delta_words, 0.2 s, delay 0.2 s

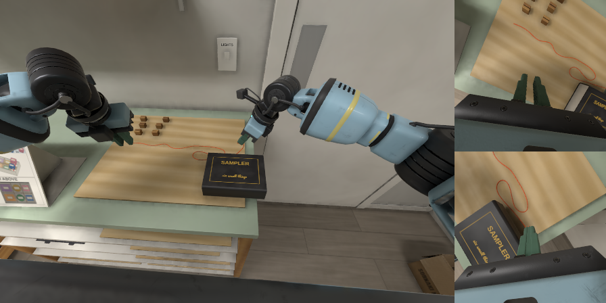R 49 393 416, -39 90 17, 40 0 92, 0. L -279 320 338, -5 95 32, 98 -1 19, 14. Base. Head 4 47. Camera 1380, 0 73 68, 100 0 0

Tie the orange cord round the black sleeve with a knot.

R right 85 down 29 near 1 tipaway 2 tipleft 5 L left 45 down 38 away 75 tipnear 1 ccw 35 B500500500
